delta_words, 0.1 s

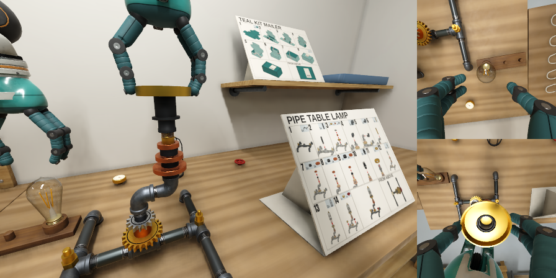R -71 -13 269, -1 100 -1, 93 2 37, 80, tips 0 -50 146, 12 47 146, -12 47 146. L -352 119 292, 0 100 0, -98 0 -19, 71, tips 0 45 146, 12 -44 147, -12 -43 147. Base. Head -4 16. Camera 312, 0 28 96, 100 0 0

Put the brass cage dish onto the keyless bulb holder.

R down 7 tipaway 0 close 15t500518499i500484499m500484499 L right 0 open 1t500500500i500500500m500500500 B500500500
